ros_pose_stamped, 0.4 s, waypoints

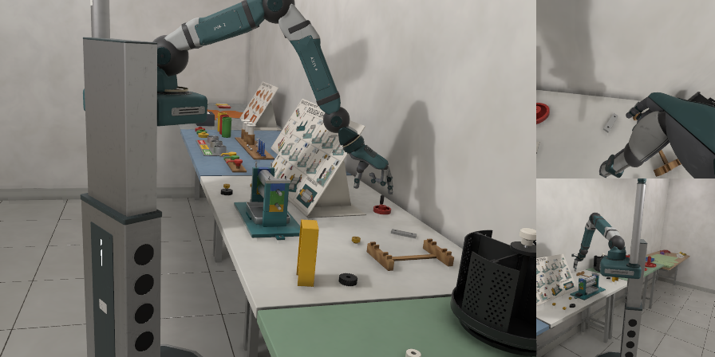R 472 -470 988, 22 8 -97, 37 -93 1, 60, tips 15 -4 125, 15 98 126, 6 43 74. Base. Camera -772 -1277 1389, 68 68 -26, 72 -69 6
pose: {position: {x: 0.4720, y: -0.4700, z: 0.9884}, orientation: {x: -0.975, y: -0.186, z: -0.118, w: 0.018}}
gripper: {position: 0.0595}
thumb: {thumb_x: 0.0154, thumb_y: -0.0041, thumb_z: 0.1245}
index: {index_x: 0.0151, index_y: 0.0976, index_z: 0.1256}
middle: {middle_x: 0.0065, middle_y: 0.0433, middle_z: 0.0739}
base: {forward: 0.0000, left: 0.0000, turn_left: 0.000}

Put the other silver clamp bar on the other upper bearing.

pose: {position: {x: 0.5318, y: -0.5563, z: 0.8955}, orientation: {x: -0.976, y: -0.182, z: -0.121, w: 0.015}}
gripper: {position: 0.0598}
thumb: {thumb_x: 0.0154, thumb_y: -0.0050, thumb_z: 0.1245}
middle: {middle_x: 0.0065, middle_y: 0.0433, middle_z: 0.0740}
